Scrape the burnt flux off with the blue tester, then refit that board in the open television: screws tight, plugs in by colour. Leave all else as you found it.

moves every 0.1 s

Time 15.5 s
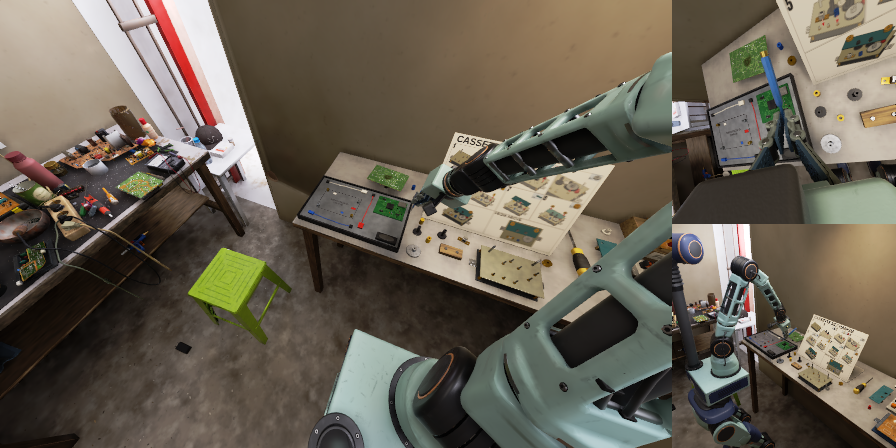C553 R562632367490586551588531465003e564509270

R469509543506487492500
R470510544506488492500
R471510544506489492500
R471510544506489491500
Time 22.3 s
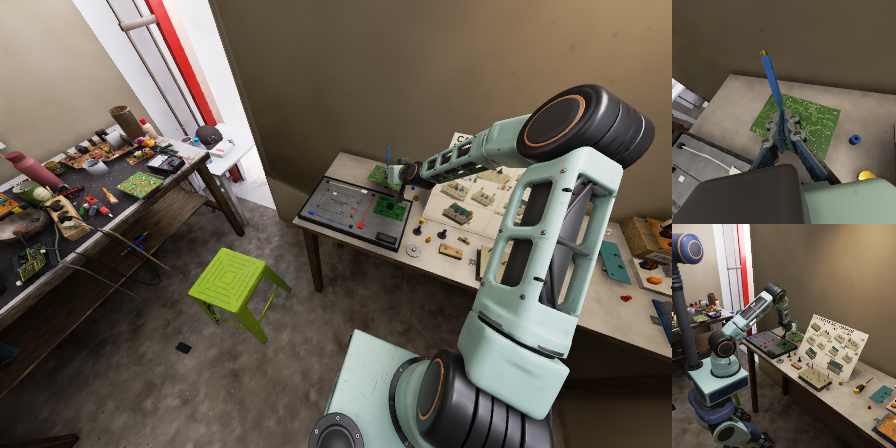C553 R553652422489562577599500514003e576544311

R498494521
R494498546
R495508532
R500510501
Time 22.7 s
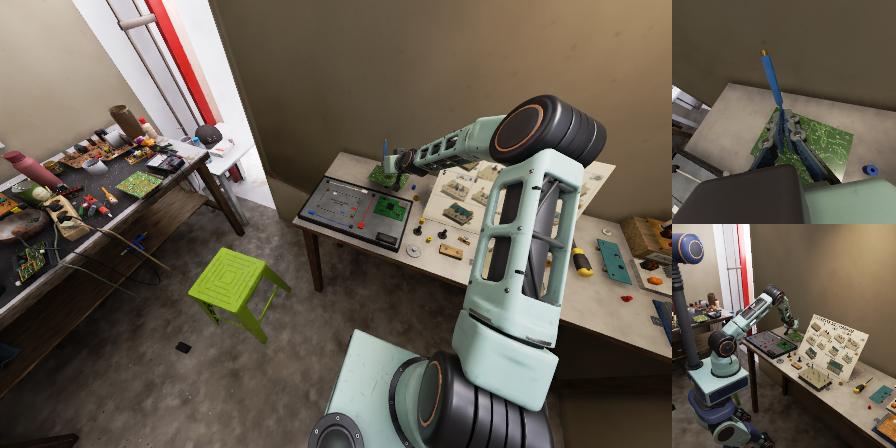C553 R551652433489563577599501514003e572548316

R504506482
R504506477
R504506474
R504505475
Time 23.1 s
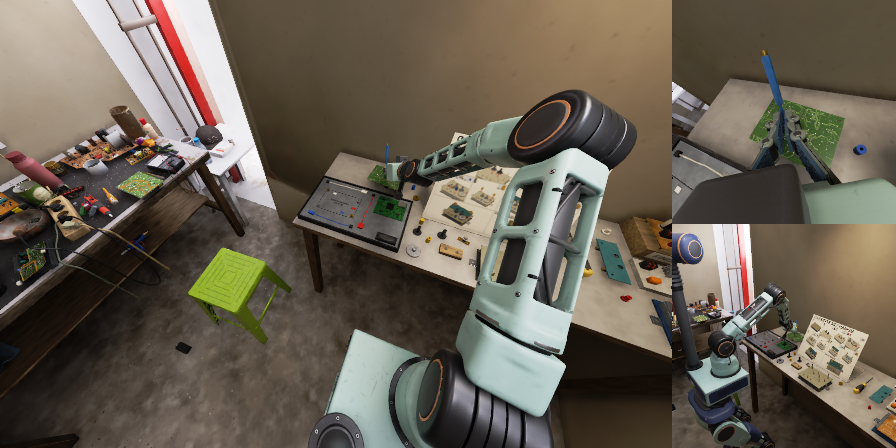C553 R553653425489561578599500514003e575546313

R503500481
R501495491
R498494521
R494498545
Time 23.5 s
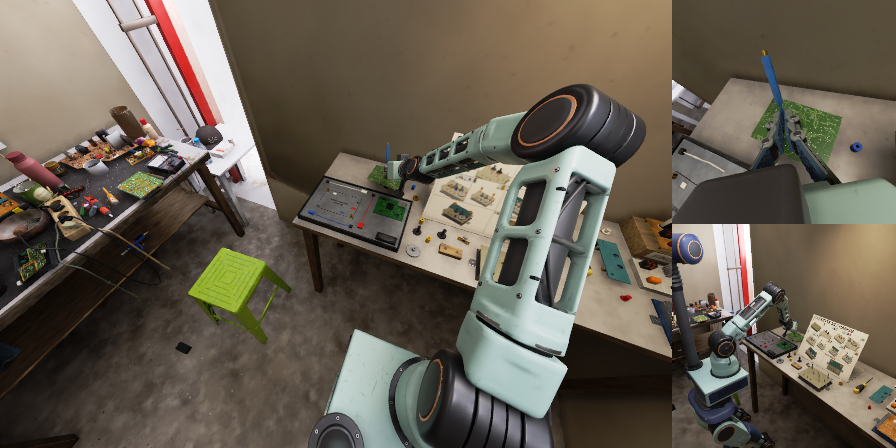C553 R553651425489563577599501514003e575544312

R496507532
R499510502
R503506483
R504506477
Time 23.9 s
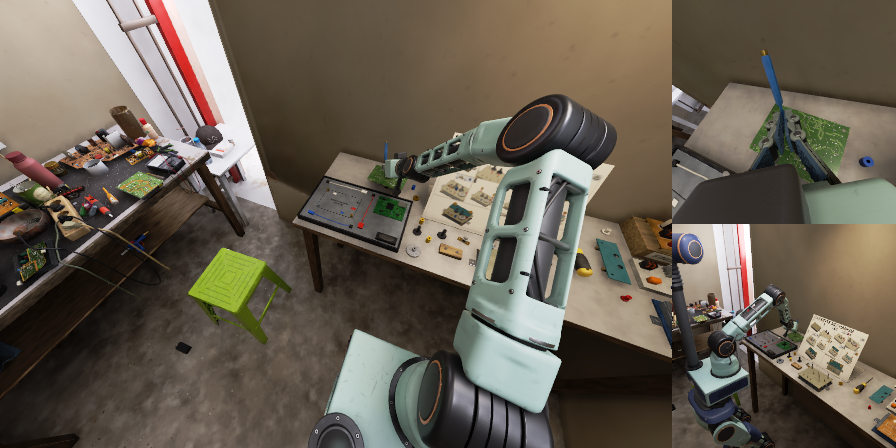C553 R552653430489562578599500514003e573548315

R504506475
R503505476
R503500481
R501495492
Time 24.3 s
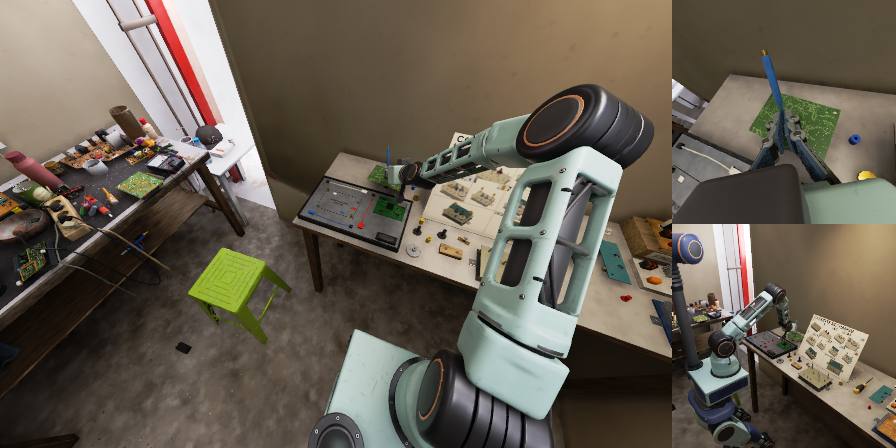C553 R553652421489563577599501514003e576544311

R498494521
R494498544
R496507529
R499510501
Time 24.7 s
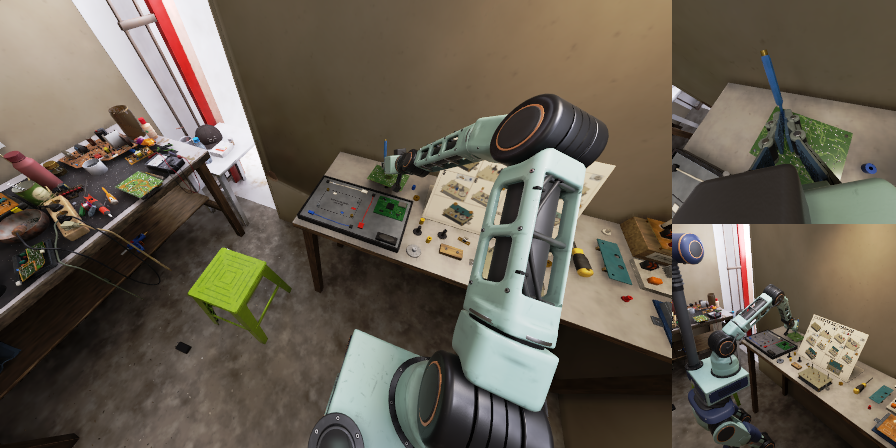C553 R552652433489564576599501514003e572548315

R503507483
R503506478
R504506475
R503505476e510492490
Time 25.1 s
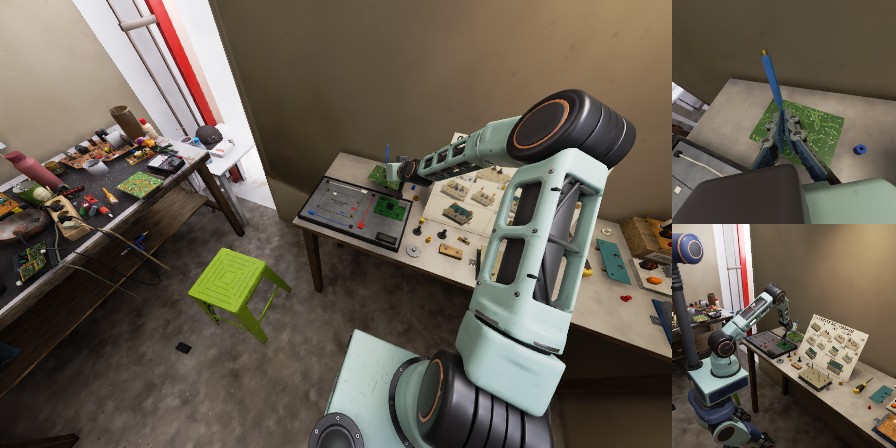C553 R553653425489561578599500514003e575546313

R503500482e507491491
R501495492
R497494520
R494498543
